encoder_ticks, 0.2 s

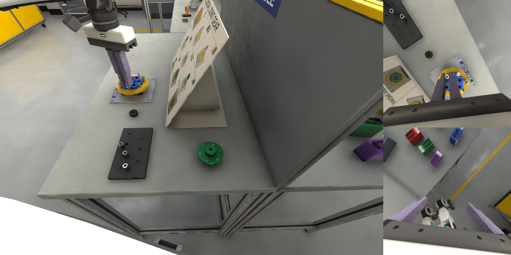R joints 154 69 -115 113 -55 114 -93, 310 -340 230, 0 0 -100, -64 -77 0, 128. L joints 117 45 -121 72 -69 86 15, 545 360 71, 0 0 -100, 10 100 0, 11. Torso joints 241. Base. Head 15 49. Camera 145 21 386, 63 17 -76, 27 -96 0
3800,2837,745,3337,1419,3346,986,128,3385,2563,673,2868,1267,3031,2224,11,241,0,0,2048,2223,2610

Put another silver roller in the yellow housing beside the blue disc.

3800,2837,745,3337,1419,3346,986,128,3377,2565,672,2871,1264,3023,2225,0,241,0,0,2048,2223,2610
